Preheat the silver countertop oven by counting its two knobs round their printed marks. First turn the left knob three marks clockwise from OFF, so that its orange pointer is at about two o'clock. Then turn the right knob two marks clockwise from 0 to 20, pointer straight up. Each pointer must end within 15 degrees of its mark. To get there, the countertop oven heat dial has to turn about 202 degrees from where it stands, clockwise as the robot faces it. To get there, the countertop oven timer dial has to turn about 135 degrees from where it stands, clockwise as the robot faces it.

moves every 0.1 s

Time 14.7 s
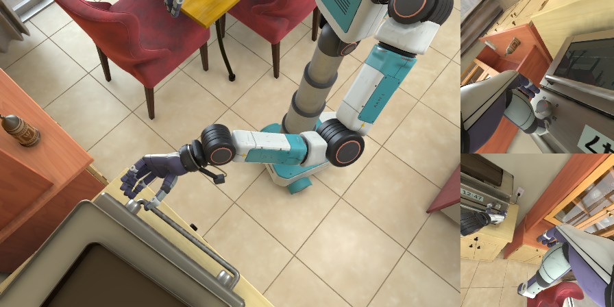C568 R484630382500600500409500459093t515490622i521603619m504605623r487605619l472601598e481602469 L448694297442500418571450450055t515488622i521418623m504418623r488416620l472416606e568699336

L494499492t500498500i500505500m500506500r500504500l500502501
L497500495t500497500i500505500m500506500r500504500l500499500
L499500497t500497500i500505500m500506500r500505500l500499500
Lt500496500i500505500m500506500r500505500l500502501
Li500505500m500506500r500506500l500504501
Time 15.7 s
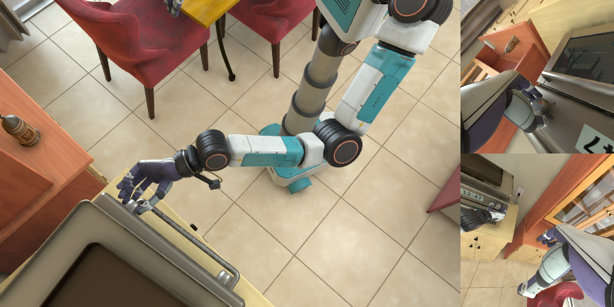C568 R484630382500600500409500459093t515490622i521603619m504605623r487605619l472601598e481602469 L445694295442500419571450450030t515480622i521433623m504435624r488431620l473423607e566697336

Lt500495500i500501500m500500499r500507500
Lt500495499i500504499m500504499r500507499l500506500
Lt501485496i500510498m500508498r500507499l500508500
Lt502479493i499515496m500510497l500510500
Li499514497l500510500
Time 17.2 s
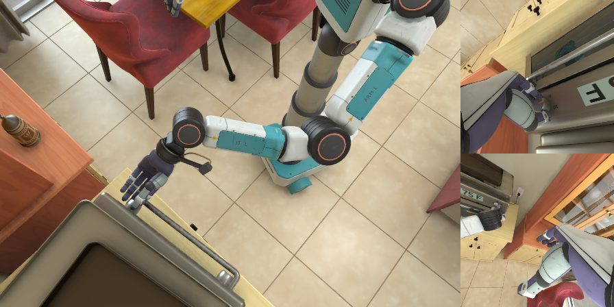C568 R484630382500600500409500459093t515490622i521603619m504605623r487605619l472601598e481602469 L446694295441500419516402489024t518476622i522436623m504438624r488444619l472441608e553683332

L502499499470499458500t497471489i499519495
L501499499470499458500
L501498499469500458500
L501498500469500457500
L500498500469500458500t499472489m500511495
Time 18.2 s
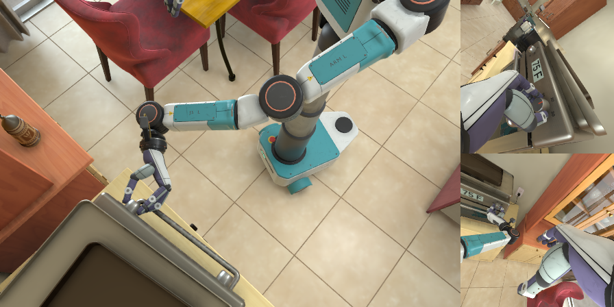C568 R484630382500600500409500459093t515490622i521603619m504605623r487605619l472601598e481602469 L446694294442500418420479556024t515476622i522436623m503437624r488444619l472441608e529671351

hold
hold
Lt500479493i498514496m501509496
L500500502t500493498i499505499m501503499
L501500503t500501500i501500500m500499500
L502500505i501499500r500499500l500499500
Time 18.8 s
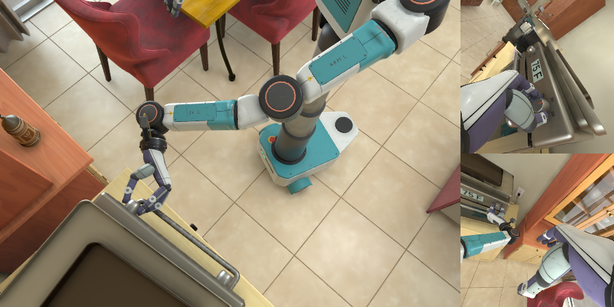C568 R484630382500600500409500459093t515490622i521603619m504605623r487605619l472601598e481602469 L447693294442500418420479556026t515477622i521435623m503436624r488444619l472441608e530671350

L504500508m500499500r500498500l500498500
L507500511t500501500i500499500
L511500516t500503500i500498500m500498500r500496500l500496500
L515500521t500505500i500493500m500492499r500491500l500492500
L519500524t500506500i499491500m500489499r500489500l500487500
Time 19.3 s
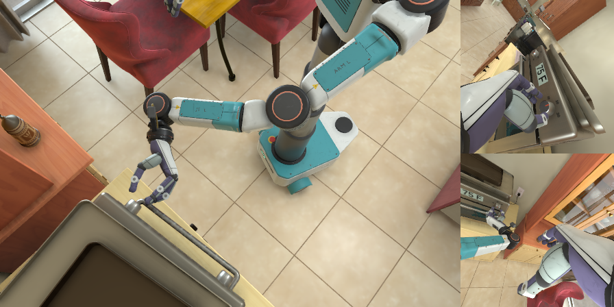C568 R484630382500600500409500459093t515490622i521603619m504605623r487605619l472601598e481602469 L451693302442500419421478557033t514479622i522431624m503432624r488439619l472437608e534673345

L521500526t500508500i499489499m501488499r500484500l499483499
L519501524t500509500i499490499m501489499r500482500l500485498
L514500519t500510500i500489499m501490499r500483500l501489498
L508500511t500511501i500489500m500490500r500486500l501491497
Lt501511500i500489499m500489500r500488500l501491497
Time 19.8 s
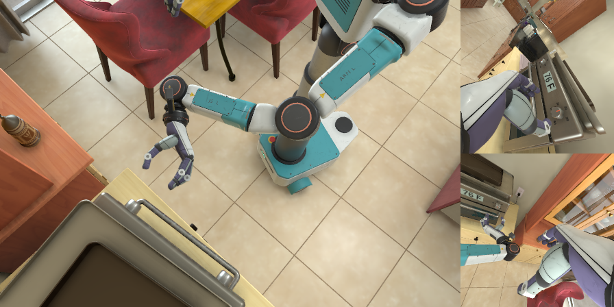C568 R484630382500600500409500459093t515490622i521603619m504605623r487605619l472601598e481602469 L459694313442500419421478557063t515493622i521414623m504415622r488414619l472416606e539677341

Lt500511500i500490498m500489500r500490500l500490496
Lt500511500i500490498m500489500r500489500l499489495
Lt500510500i500490497m500489500r500488500l499489495
Lt500507500i500492497m500491500r500490500l499492496
hold
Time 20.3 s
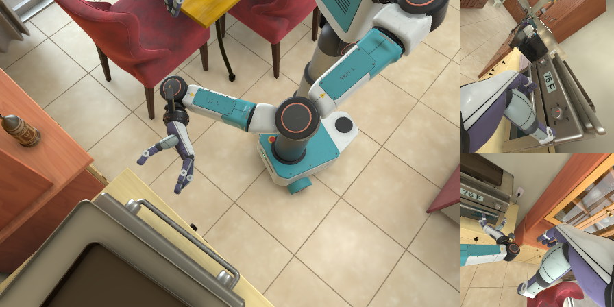C568 R484630382500600500409500459093t515490622i521603619m504605623r487605619l472601598e481602469 L459694313442500419420478557093t515508622i521399620m504398623r488396619l472400599e539677341

hold
Ll501501501
hold
Ll500501501
Ll500499499
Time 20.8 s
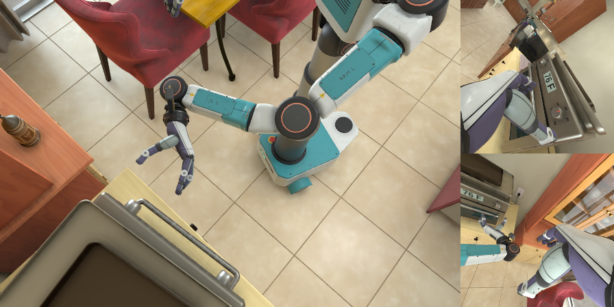C568 R484630382500600500409500459093t515490622i521603619m504605623r487605619l472601598e481602469 L459694313442500419420478557093t515510622i521397619m504395623r488394619l472400599e539677341

hold
hold
hold
hold
hold
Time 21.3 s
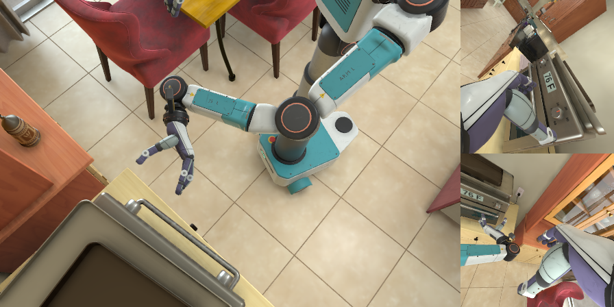C568 R484630382500600500409500459093t515490622i521603619m504605623r487605619l472601598e481602469 L459694313442500419420478557093t515510622i521397619m504395623r488394619l472398598e539677341

done
